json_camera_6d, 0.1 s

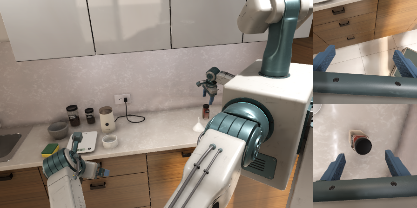R 345 -34 1582, -1 73 69, -34 -65 68, 75. L -226 226 797, 9 33 94, 98 12 -13, 110. Camera 1730, -5 -90 -43
{"right": {"position": [0.345, -0.034, 1.582], "rotation": [-0.941, 0.222, -0.256, -0.339, -0.648, 0.682], "gripper": 0.075}, "left": {"position": [-0.226, 0.226, 0.797], "rotation": [0.160, -0.936, 0.312, 0.983, 0.124, -0.132], "gripper": 0.110}}

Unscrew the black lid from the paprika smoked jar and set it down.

{"right": {"position": [0.345, -0.033, 1.585], "rotation": [-0.941, 0.216, -0.260, -0.338, -0.623, 0.706], "gripper": 0.075}, "left": {"position": [-0.227, 0.226, 0.797], "rotation": [0.160, -0.936, 0.312, 0.984, 0.123, -0.132], "gripper": 0.110}}
